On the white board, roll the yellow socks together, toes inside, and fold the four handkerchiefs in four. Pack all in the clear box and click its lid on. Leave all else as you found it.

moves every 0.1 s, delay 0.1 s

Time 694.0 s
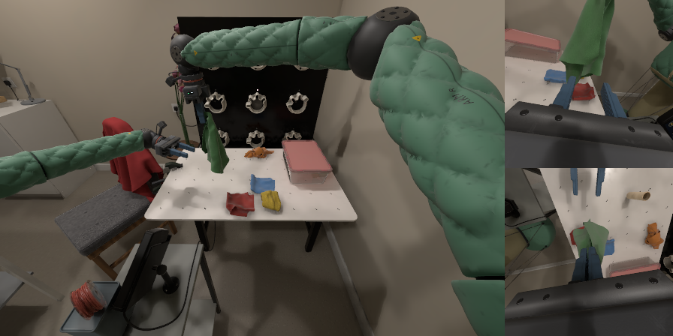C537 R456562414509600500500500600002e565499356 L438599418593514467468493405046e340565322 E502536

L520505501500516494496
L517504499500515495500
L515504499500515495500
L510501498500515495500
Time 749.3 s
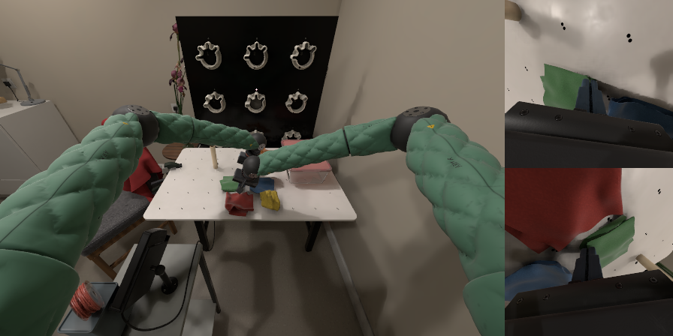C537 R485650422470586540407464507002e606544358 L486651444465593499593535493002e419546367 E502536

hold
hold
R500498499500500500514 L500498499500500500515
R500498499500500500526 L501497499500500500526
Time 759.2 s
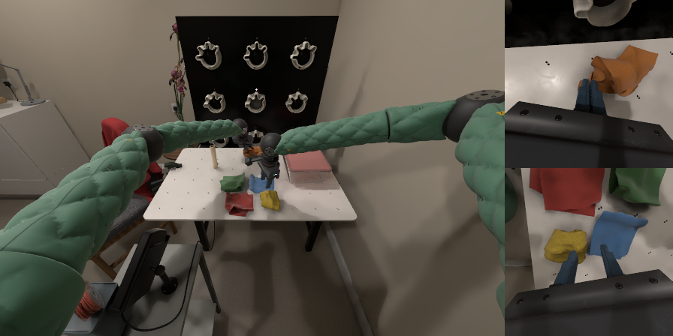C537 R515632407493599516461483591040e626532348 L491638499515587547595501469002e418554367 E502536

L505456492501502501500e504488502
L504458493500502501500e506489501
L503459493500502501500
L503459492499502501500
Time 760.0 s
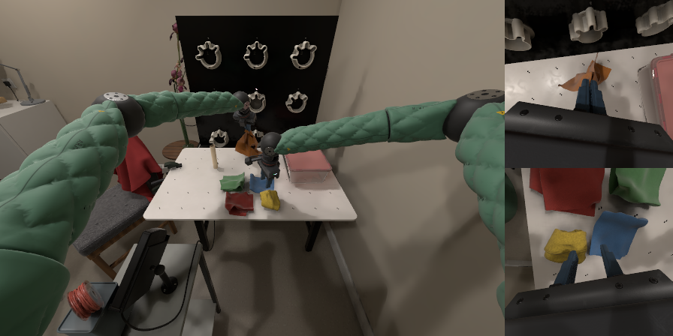C537 R515631407493599516461483591040e626532348 L495604494514587546593504464002e412534365 E502536

L501459489499502501500
L500460487499503501500
L499461487499503502500
L498462485499504503500
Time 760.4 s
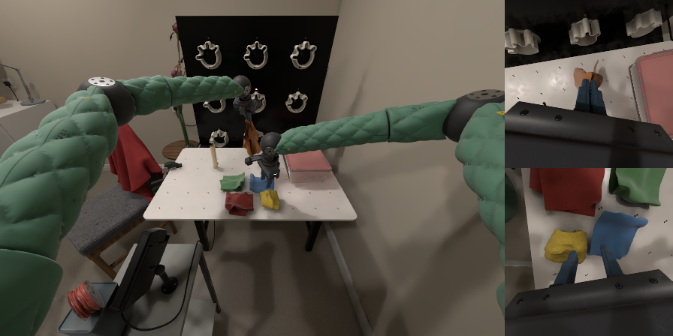C537 R515631407493599516461483591040e626532348 L495587490515588546592505461002e409526363 E502536

L497461483498505503500
L495461480497506503500
L494461477497506504500e500485497
L493463474497506504500e498484496
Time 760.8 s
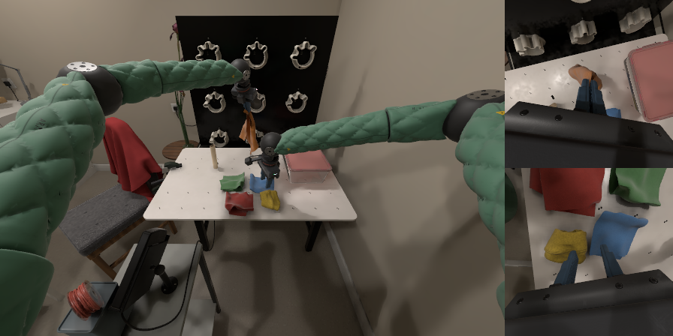C537 R515631407493599516461483591040e626532348 L494572483514590542589508455002e405517360 E502536

L493466472497506504500
L492474471497506504500
L491479470497507504500
L488488466496509504500
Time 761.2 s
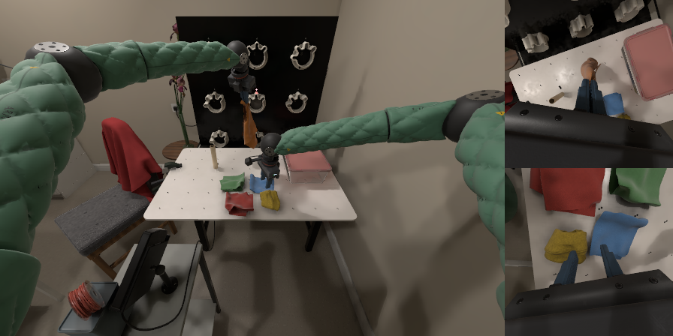C537 R515631407493599516461483591040e626532348 L491561472512592538584511447002e398510356 E502536

L485491461496511504500
L481494456496511504500
L477494451496512504500e470497486
L474495449496512505500e468498484
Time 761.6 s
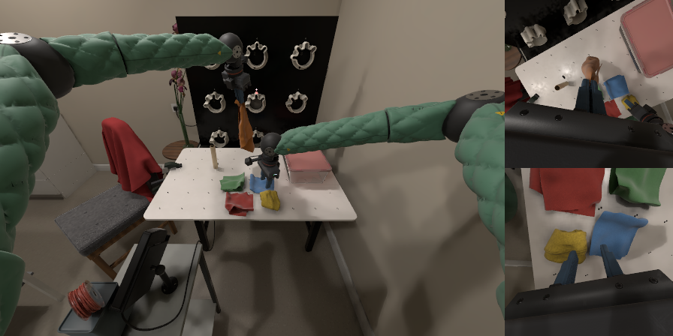C537 R515632407493599516461483591040e626532348 L484557453511594531573513433002e384507349 E502536

L472496451496512505500e469502485
L471498455495512505500e471505485
L471499462495512504500
L467500468496511503500
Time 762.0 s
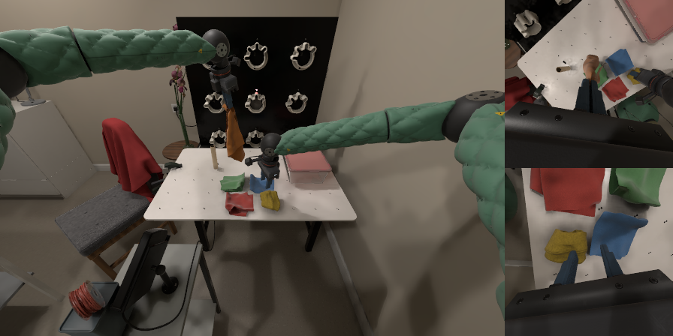C537 R515632408493599516461483591040e626532349 L474557437510596525561514422002e370506340 E502536

L463500474497511503500
L455501477497511502500
L450502479497511502500e468512479
L447502481498510502500
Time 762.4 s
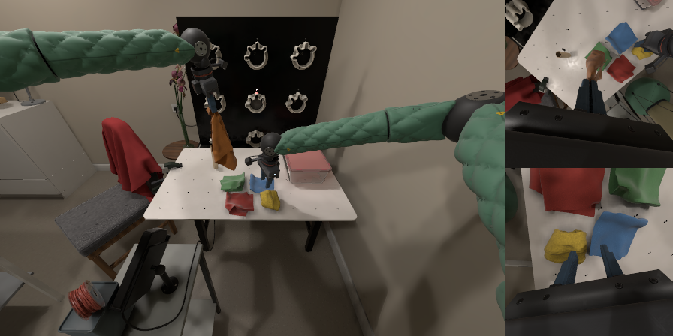C537 R515631408493599516461483591040e626532349 L457557427510598519548512413002e355510330 E502536

L448502483498510503500
L452502486497511503500
L458502488497511502500
L469501491497511502500e489508491
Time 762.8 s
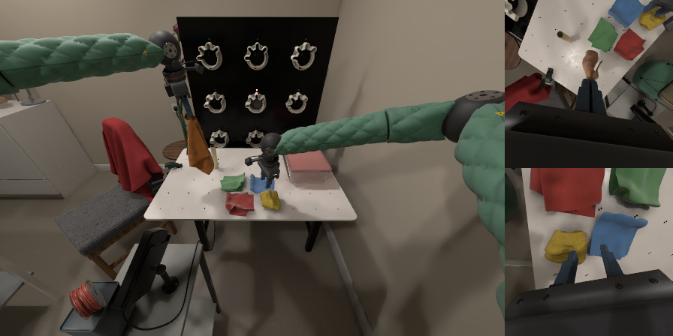C537 R515632408493599516461483591040e627532349 L437559421510598515534511407002e343515320 E502536

L480500493498510502500
L491498496499506502500
hold
hold
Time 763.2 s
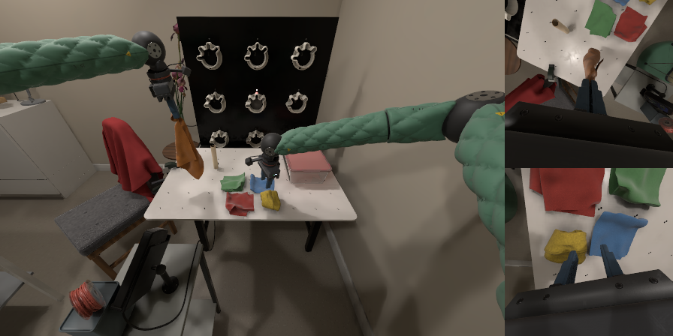C537 R515632408493599516461483591040e627532349 L429560419509599511523509403002e341515318 E502536

hold
hold
hold
L502498499
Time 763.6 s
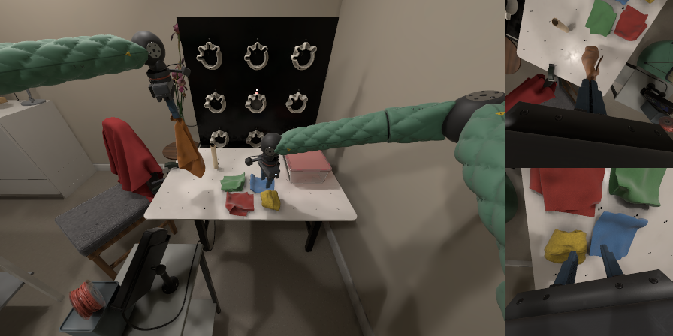C537 R515632408493599516461483591040e627532349 L429560419509599511523509403002e340515317 E502536

hold
hold
hold
hold
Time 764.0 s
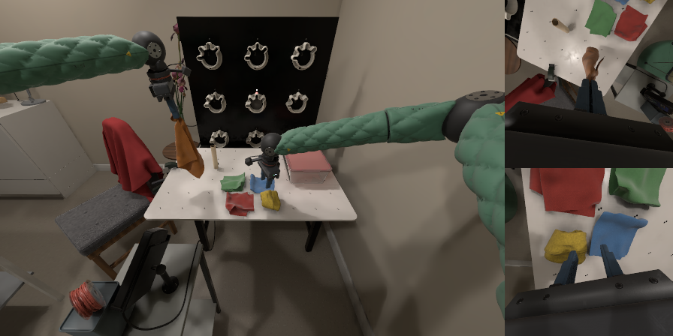C537 R515632408493599516461483591040e627532349 L429560419509599511523509403002e341515318 E502536

hold
hold
hold
hold
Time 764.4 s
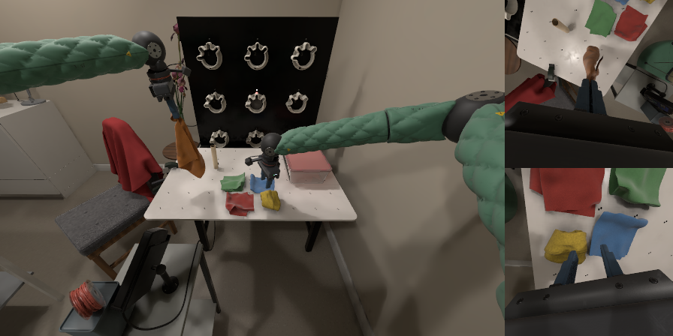C537 R515632408493599516461483591040e627532349 L429560419509599511523509403002e341515318 E502536

hold
hold
hold
hold
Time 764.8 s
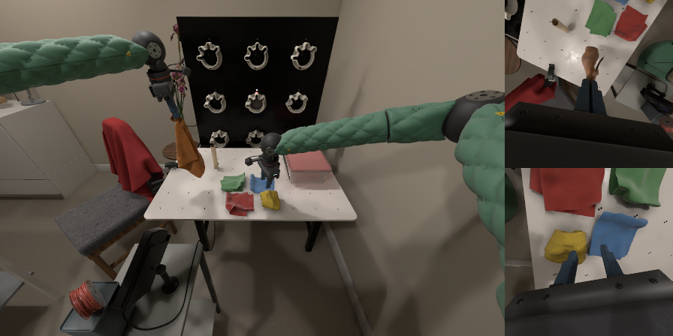C537 R515632408493599516461483591040e627532349 L429560419509599511523509403002e341515318 E502536

hold
hold
hold
hold
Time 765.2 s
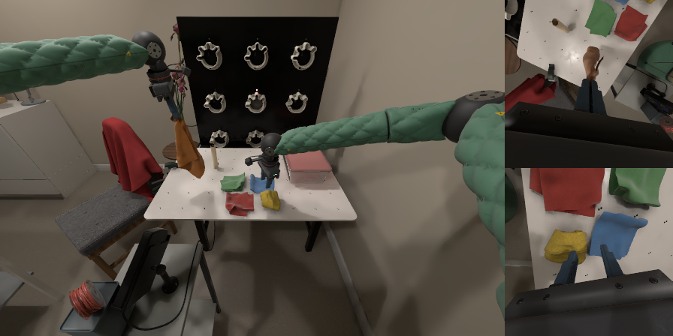C537 R515632408493599516461483591040e627532349 L429560419509599511523509403002e341515318 E502536

hold
hold
hold
hold
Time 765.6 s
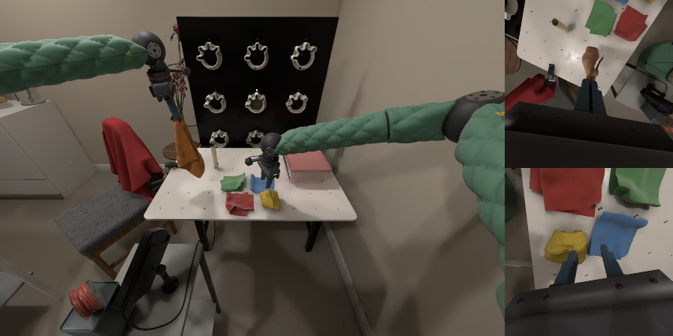C537 R515632408493599516461483591040e627532349 L429560419509599511523509403002e341515318 E502536

hold
R495495499499502507500
R488489499497505514497
R480482499496507517500 L502498498
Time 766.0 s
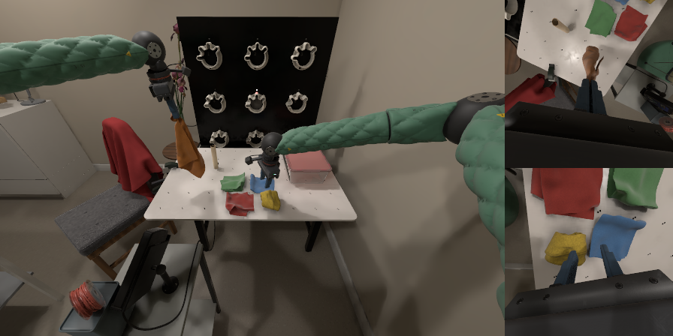C537 R512629408482598514467481593038e630535348 L429560419509599511523509403002e341515318 E502536

R472475500495506517500
R464470501495506517500e494513505
R459467501496506518500e492513506
R456467501496506518500e488512508
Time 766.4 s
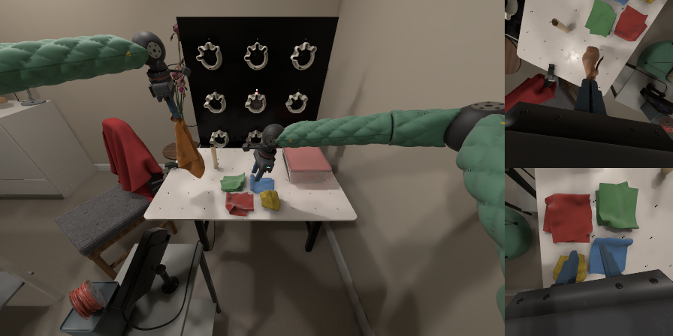C537 R497617408461591510480481596037e630538348 L429560419509599511523509403002e340515318 E502536

R457468502496506518496
R458471503496506517500
R458475502496506518500
R456481502495506518500
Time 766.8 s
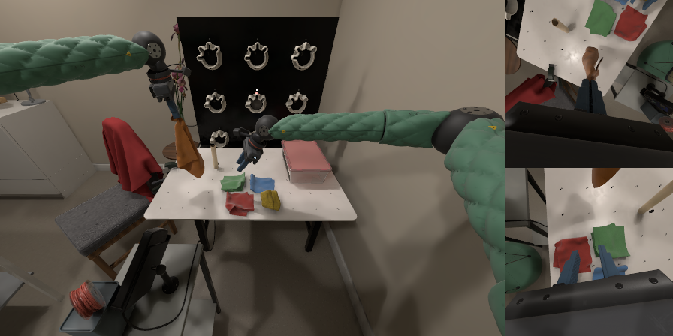C537 R481608409443582508491484598033e625543351 L429560419509599511523509403002e341515318 E502536

R456484504495507518500
R452486504496507518500e476529512
R451486504496507518500e474527512 L501498499500501500500
R453487504496506518500e474528511
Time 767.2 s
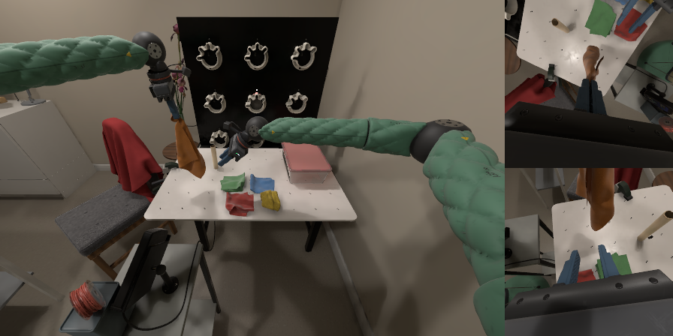C537 R462602412426567509504490599033e618552355 L429560419509599511523509403002e341516318 E502536

R457489504496506518500e476533509
R468489504496507518500
R479492501496506517500
R490495500498504511500
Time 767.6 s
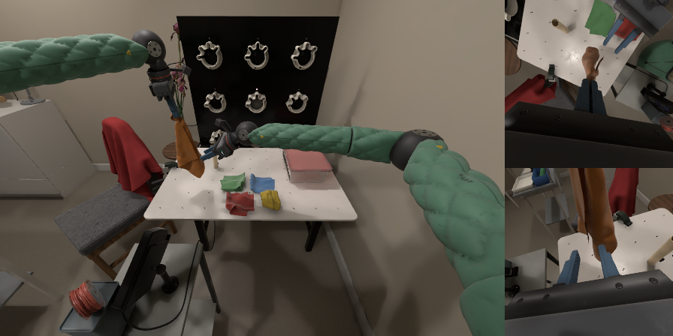C537 R448598413413548512514499599033e612561357 L430559419509599511523509403002e341515318 E502536

R497497499500502505500
hold
hold
hold
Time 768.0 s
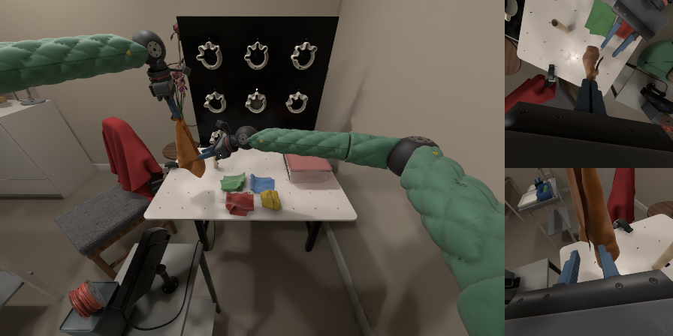C537 R447598413411544514515500599033e612563357 L430559419509599511523509403002e341515318 E502536

hold
R502499498
hold
R502498498
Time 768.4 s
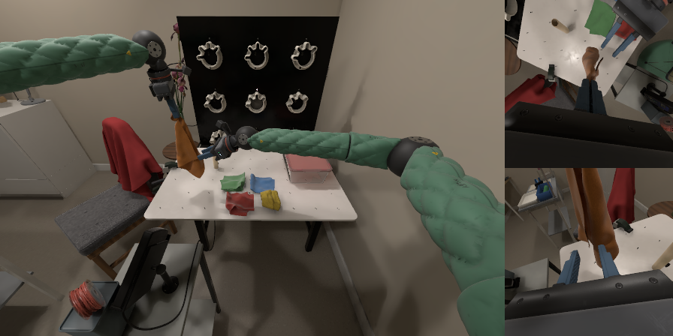C537 R447598413411544514515500599033e612563356 L430559419509599511523509403002e341515318 E502536

hold
hold
hold
hold
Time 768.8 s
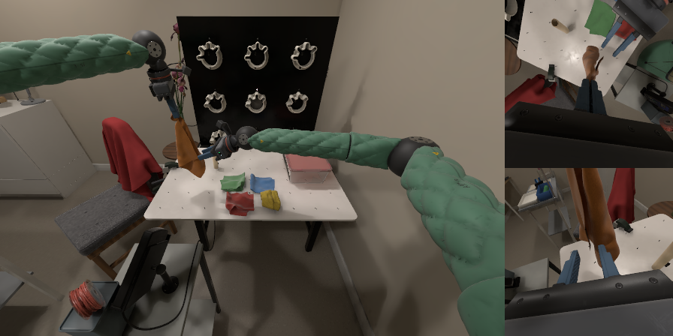C537 R447598413411544514515500599033e612563356 L430559419509599511523509403002e341515318 E502536

hold
hold
hold
hold
hold
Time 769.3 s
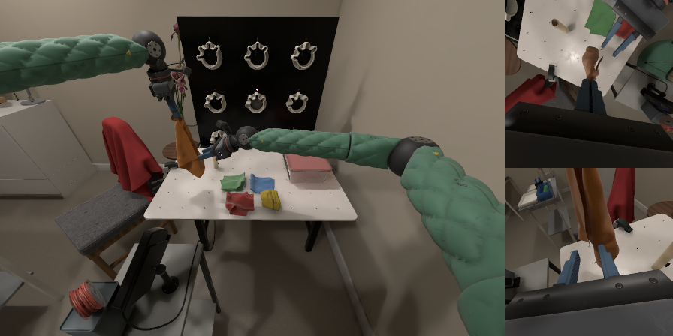C537 R447598413411544514515500599033e612563356 L430559419509599511523509403002e341515318 E502536

hold
hold
R498500497500500500497
R494501495
R490503495
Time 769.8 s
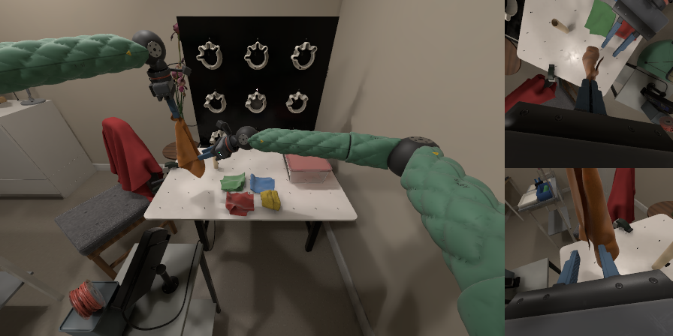C537 R446599413411544514515500599031e611563357 L430559419509599511523509403002e341515318 E502536

R487504496500500500497
R483506498
R482507500
R483507501
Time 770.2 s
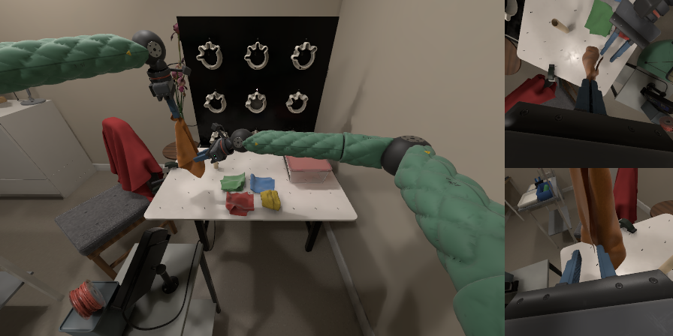C537 R440601412411544513515500599028e605564359 L430559419509599511523509403002e341515318 E502536

R487506501
R492502500
hold
hold
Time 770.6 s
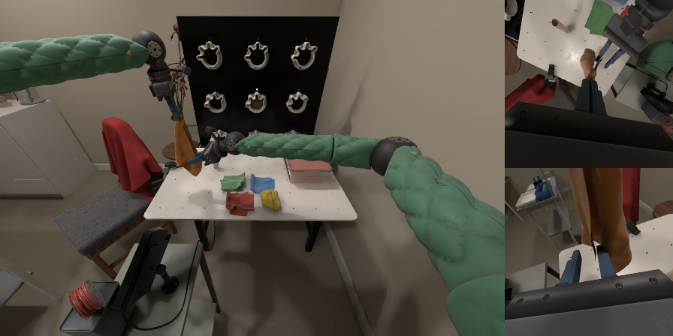C537 R435604413411544514515500599028e602565360 L430559419509599511523509403002e341515318 E502536

R502498498500500500492
hold
hold
hold
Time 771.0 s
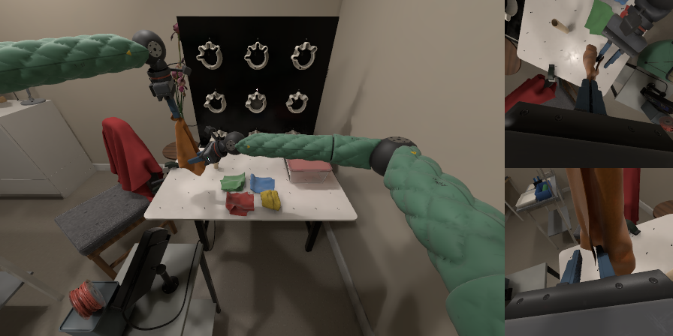C537 R435604413411544513515500599020e602565360 L430559419509599511523509403002e341515318 E502536

R500498498501500500493
hold
R501498498500500500500
hold
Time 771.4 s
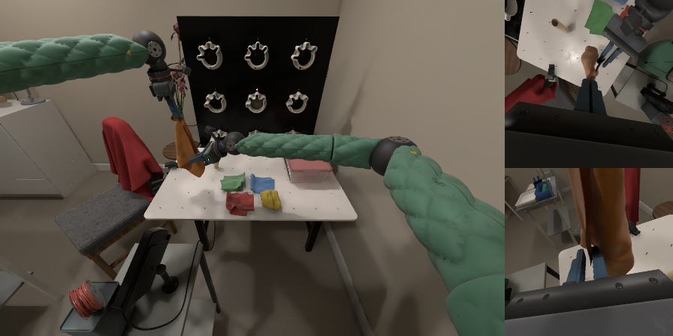C537 R435604413411544514515500599013e602565360 L430559419509599511523509403002e341515318 E502536

R501498499500500500495
hold
hold
hold
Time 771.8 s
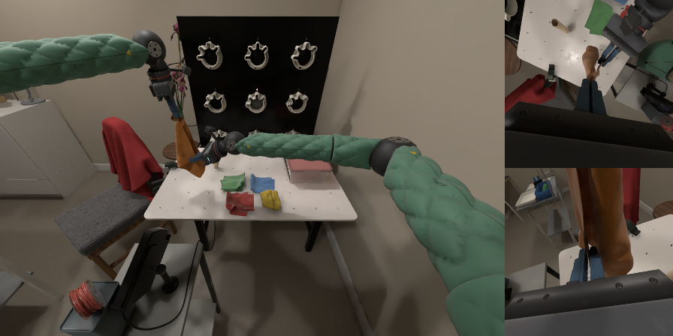C537 R435604413411544513515500599006e602565360 L430559419509599511523509403002e341515318 E502536

R501498498500500500495
hold
hold
hold
